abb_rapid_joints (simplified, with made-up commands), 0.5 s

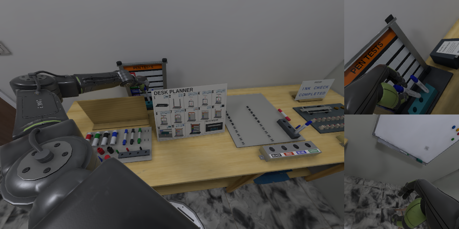R joints 94 69 -60 66 40 -104 56, 459 -657 415, -1 -1 -100, 23 -97 1, 46, tips 15 16 124, 24 77 126, 7 77 126, -10 40 66, -22 39 60. L joints 82 81 -100 87 52 -31 50, 528 555 170, 20 8 -98, -93 -31 -21, 7, tips 15 -34 124, 23 -57 125, 7 -56 126, -10 -43 56, -22 -42 51. Torso joints 468. Base. Head 34 48. Camera 89 44 655, 55 38 -74, 56 -83 0
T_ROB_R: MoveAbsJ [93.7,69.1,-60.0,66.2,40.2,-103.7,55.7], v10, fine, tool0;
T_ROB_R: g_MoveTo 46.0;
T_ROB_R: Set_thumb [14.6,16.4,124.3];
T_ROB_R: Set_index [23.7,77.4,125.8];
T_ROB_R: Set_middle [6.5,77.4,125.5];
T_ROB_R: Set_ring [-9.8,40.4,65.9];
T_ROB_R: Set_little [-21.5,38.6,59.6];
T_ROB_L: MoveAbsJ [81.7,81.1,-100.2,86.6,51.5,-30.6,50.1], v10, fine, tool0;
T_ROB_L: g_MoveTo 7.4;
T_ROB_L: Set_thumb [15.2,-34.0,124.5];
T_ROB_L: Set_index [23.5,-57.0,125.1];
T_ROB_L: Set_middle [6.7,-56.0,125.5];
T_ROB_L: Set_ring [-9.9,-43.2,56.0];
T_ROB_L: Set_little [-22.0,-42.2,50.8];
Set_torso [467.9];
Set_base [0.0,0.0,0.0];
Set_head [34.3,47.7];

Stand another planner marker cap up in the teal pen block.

T_ROB_R: MoveAbsJ [93.7,69.1,-60.0,66.1,40.2,-103.6,55.7], v10, fine, tool0;
T_ROB_R: Set_thumb [14.8,16.6,124.3];
T_ROB_R: Set_middle [6.3,77.1,125.6];
T_ROB_R: Set_little [-21.4,38.6,59.7];
T_ROB_L: MoveAbsJ [74.8,83.7,-99.4,91.1,28.1,-25.4,71.9], v60, fine, tool0;
T_ROB_L: g_MoveTo 0.0;
T_ROB_L: Set_thumb [16.4,-44.3,121.5];
T_ROB_L: Set_index [22.2,-51.2,122.9];
T_ROB_L: Set_middle [6.3,-50.9,123.3];
T_ROB_L: Set_ring [-10.0,-43.3,55.9];
T_ROB_L: Set_little [-21.7,-42.3,50.8];
